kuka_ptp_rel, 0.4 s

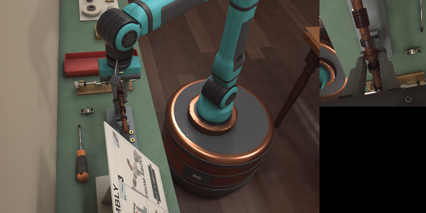R joints -21 0 95 0 85 121, 615 215 1012, 0 0 -100, 98 -17 0, 20. Camera 783 827 1684, -29 -59 -75, -93 36 8

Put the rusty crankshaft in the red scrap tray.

PTP_REL {A1 0.06, A2 0.07, A3 -0.77, A4 0.00, A5 0.71, A6 -0.05}
GRIP(0.0)
